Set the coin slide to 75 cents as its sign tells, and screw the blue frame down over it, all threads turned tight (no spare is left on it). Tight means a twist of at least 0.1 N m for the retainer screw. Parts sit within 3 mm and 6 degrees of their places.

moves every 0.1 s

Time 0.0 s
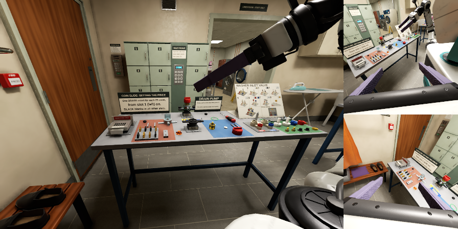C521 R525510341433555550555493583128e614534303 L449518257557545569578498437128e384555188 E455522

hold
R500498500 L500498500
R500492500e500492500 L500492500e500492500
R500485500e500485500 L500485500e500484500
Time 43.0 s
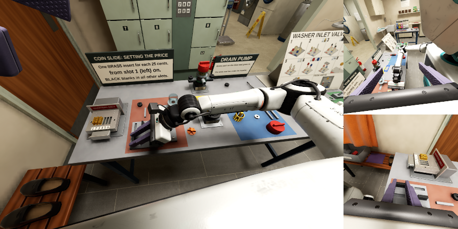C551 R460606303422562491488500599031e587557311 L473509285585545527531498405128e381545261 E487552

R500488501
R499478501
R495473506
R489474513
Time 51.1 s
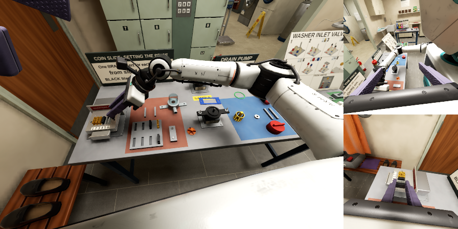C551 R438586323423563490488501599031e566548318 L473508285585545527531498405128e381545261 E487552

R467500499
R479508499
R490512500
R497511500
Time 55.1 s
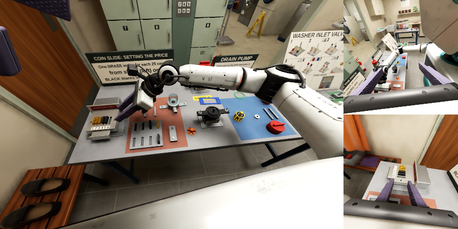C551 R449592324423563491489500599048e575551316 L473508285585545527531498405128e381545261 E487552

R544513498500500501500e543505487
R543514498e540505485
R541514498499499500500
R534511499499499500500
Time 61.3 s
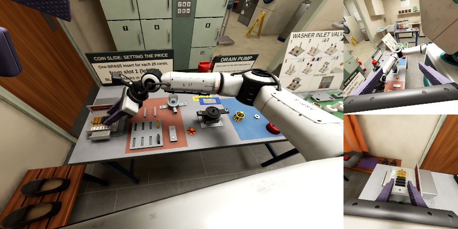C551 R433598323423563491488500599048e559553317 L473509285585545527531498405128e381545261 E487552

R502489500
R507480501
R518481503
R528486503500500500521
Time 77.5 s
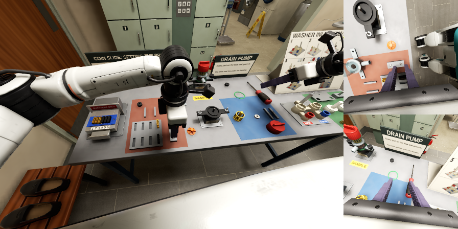C551 R616585364485580558597501525058e637536251 L502601308499600500512500401027e429540291 E487552

R547507509500510499500 L500522500
R536513507500508499500 L500512500
R519522504 L500505500500500500500
R505525504
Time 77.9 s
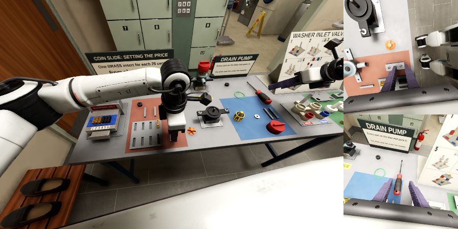C551 R629593367490580559599500516058e637535252 L502605308500600500512500401027e429544291 E487552

R500523504
R499516504
R499508502
hold
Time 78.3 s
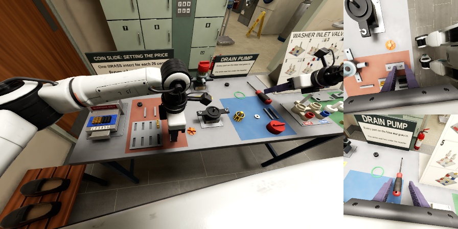C551 R628598368490580559599500516058e637535254 L502605308500600500512500401027e429544291 E487552

hold
hold
hold
L500505499
L500511499
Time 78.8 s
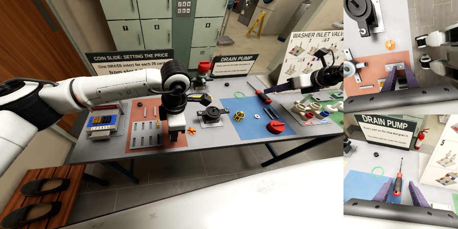C551 R628598368490580559599500516058e637535254 L502607308500600500512500401027e429544291 E487552

L500512500
L500509500
L500505500
hold
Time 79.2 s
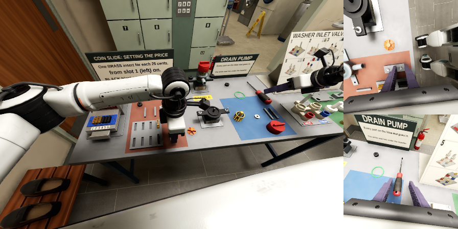C551 R628598368490580559599500516058e637535254 L502610308500600500512500401027e429546291 E487552

hold
L500500500500501500480
hold
hold
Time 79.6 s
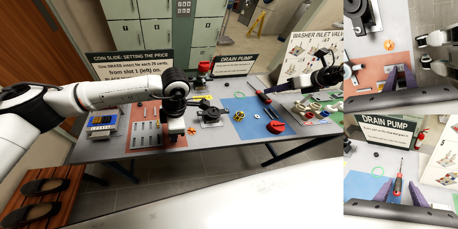C551 R628598368490580559599500516058e637535254 L502610308500600500511500401012e429546291 E487552

hold
hold
hold
L500498500500500500497
L500489500500500500497
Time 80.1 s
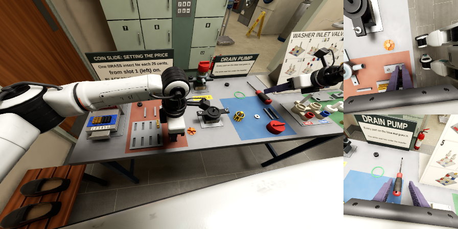C551 R628598368490580559599500516058e637535254 L502609308500600500511500401009e429546291 E487552

L499479500500500500497
L491475501
L481477503
L468479505
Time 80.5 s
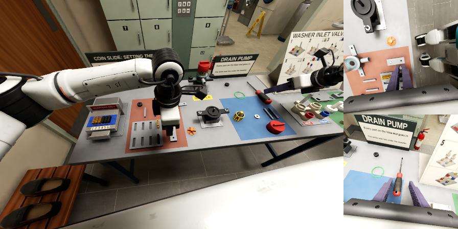C551 R628598368490580559599500516058e637535254 L496599309500600500511500401009e425541291 E487552

L457481507
L451481507
L450481507
Re500499500 L449482508e462486481
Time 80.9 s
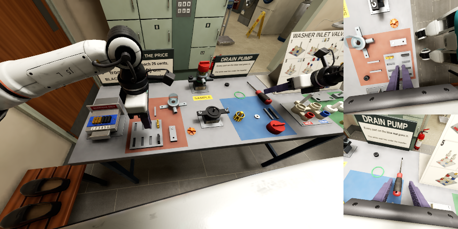C551 R628598368490580559599500516058e637535254 L475591312500600500511500401009e408537285 E487552

L448485508e464482479
Re500502499 L447490508e464488477
L447494508
L448499508
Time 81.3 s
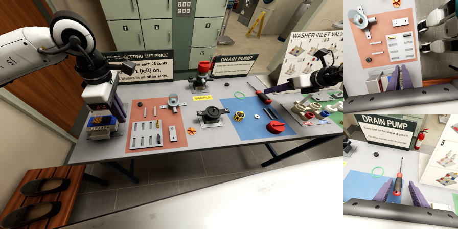C551 R628598368490580559599500516058e637536254 L452587315500600500511500401009e392533274 E487552

L450502509
L451504508
L451504508
L450504508
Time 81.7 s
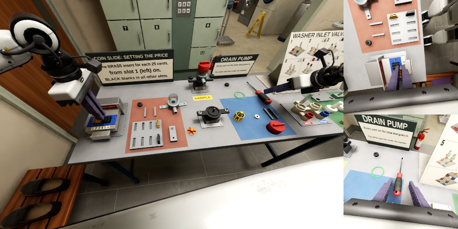C551 R628598368490580559599500516058e637536254 L430589319500600500511500401009e382534264 E487552

L452504507
L460507506
L471511505
L484513503
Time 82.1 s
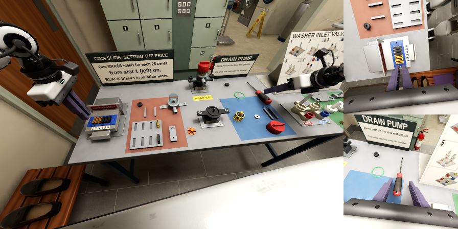C551 R628598368490580559599500516058e637536254 L415592321500600500511500401009e377536257 E487552

L495513501
L500508500
hold
L500500500
hold
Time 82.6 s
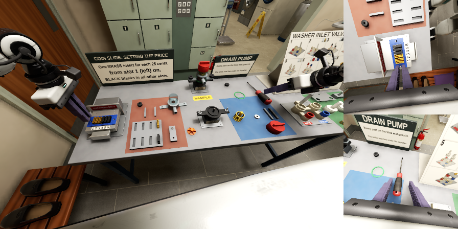C551 R628598368490580559599500516058e637536254 L414595321500600500511500401009e377537257 E487552

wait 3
L500503500
L500506501
L499507501500499500500
L499507500
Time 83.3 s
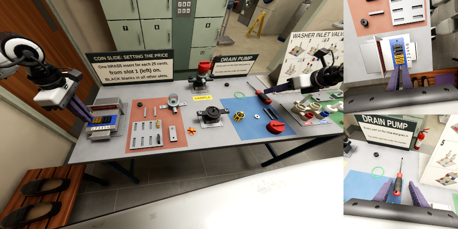C551 R628598368490580559599500516058e637536254 L414597322500600500511500401009e377538257 E487552

L500507500
L500507500
hold
hold
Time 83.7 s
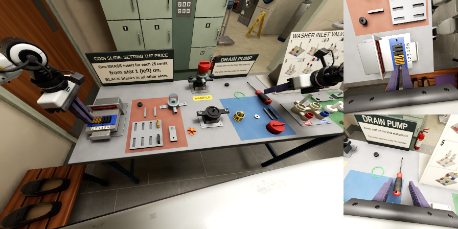C551 R628598368490580559599500516058e637536254 L414599322500600500512500401009e377539257 E487552

hold
R500500500
L500501500500500500515
hold
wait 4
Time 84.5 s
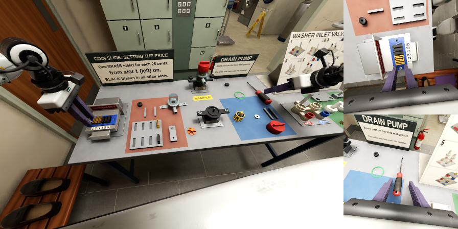C551 R628598368490580559599500516058e637536254 L414599321500600500512500401024e377539257 E487552

L500497500
L500489500
L502481500
L513482500500500500503
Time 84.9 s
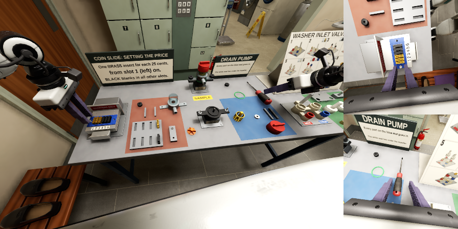C551 R628598368490580559599500516058e637536254 L414595322500600500512500401024e377537257 E487552

L524487499
L536493499e511494517
L546498499
L551501499
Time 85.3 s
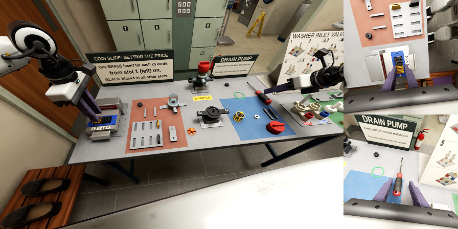C551 R628598368490580559599500516058e637536254 L429592321500600500512500401027e382536264 E487552

L551501499
L550501498
L548501498
L541500499
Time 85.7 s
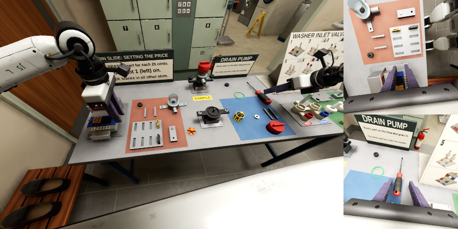C551 R628599368490580559599500516058e637536254 L451592320499600500512500401027e393536275 E487552

L534500499
L535500499
L540500499
L546500499
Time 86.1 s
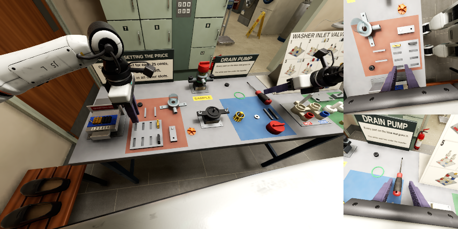C551 R628599368491580559599500516058e637536254 L467592320500600500512500401027e403535282 E487552

L550501499
L551501499
L551501499
L548505499
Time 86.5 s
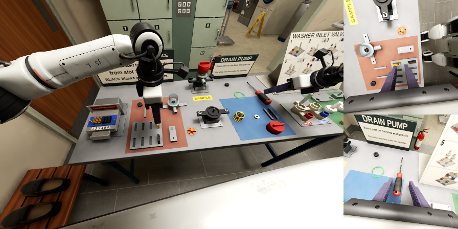C551 R628599368491580559599500516058e637536254 L489593319499600500512500401027e421535290 E487552

L542512499
L526522499
L509528500
L500525500
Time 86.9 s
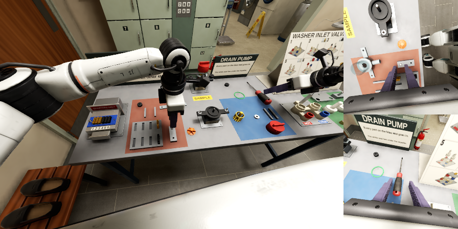C551 R628599368490580559599500516058e637536254 L501601319499600500512500401027e431539292 E487552

L499516500
L500508500
hold
hold
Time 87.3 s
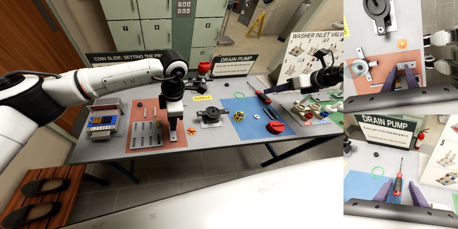C551 R628599368490580559599500516058e637536254 L501606319500600500512500401027e431541292 E487552

hold
hold
L500506500500501500500
L499511501
L499512501
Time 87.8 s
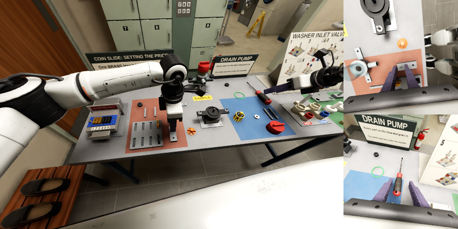C551 R628599368490580559599500516058e637536254 L501608319500600500511500401027e431542292 E487552

L500510500
L500506500
hold
L500500500
L500500500500500500480
hold
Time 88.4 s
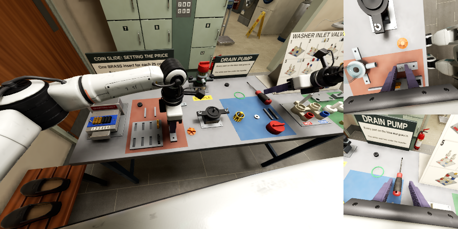C551 R628599368490580559599500516058e637536254 L501611319500600500511500401027e431544291 E487552

hold
hold
hold
hold
L500498500
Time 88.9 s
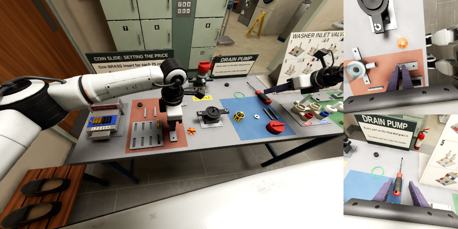C551 R628599368490580559599500516058e637536254 L501611319500600500511500401009e431544291 E487552

L500489500500500500497
L499479500500500500497
L492475501500500500497
L483475501
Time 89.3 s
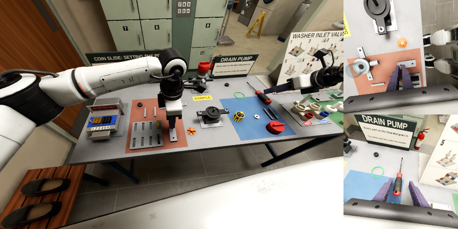C551 R628599368490580559599500516058e637536254 L499603320500600500511500401009e430540292 E487552

L471476502
L461476503
L455477503
L452479504
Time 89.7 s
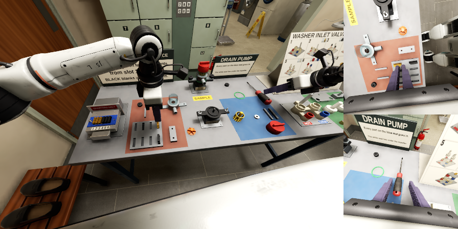C551 R628599368490580559599500516058e637536254 L484593321500600501511501401009e416535288 E487552

L449484504
L448490504
L449496504
L450501504
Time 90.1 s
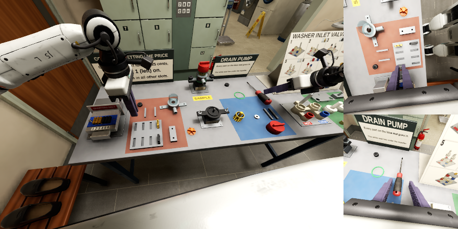C551 R628599368490580559599500516058e637536254 L462588323500600500511500401009e400533280 E487552

L451504504
L453506503
L461509503500499500500
L472512502
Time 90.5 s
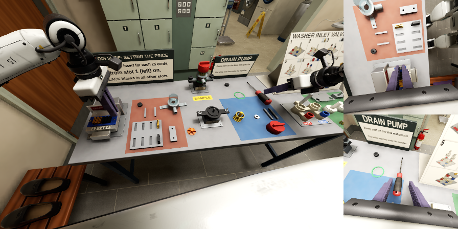C551 R628599368490580559599500516058e637536254 L442590324501600500511500401009e389535271 E487552

L485514501
L495513501
L500508500
hold
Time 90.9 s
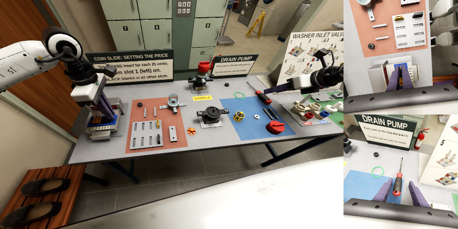C551 R628599368490580559599500516058e637536254 L438595324501600500512500401009e387538269 E487552

hold
hold
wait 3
L500503501
L500506501
